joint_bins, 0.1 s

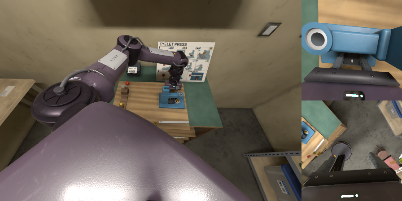R joints -12 138 28 112 -77 47 136, 416 -298 423, 0 0 -100, 0 -100 0, 110. L joints 80 30 -105 64 -71 12 163, 528 198 48, -17 -13 -98, -61 79 0, 47. Torso joints 852. Base. Head 40 59. Camera 108 43 686, 39 33 -86, 64 -77 0

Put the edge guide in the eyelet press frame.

128 128 128 128 128 128 128 255 128 128 128 128 128 128 128 83 128 128 128 128 128 128
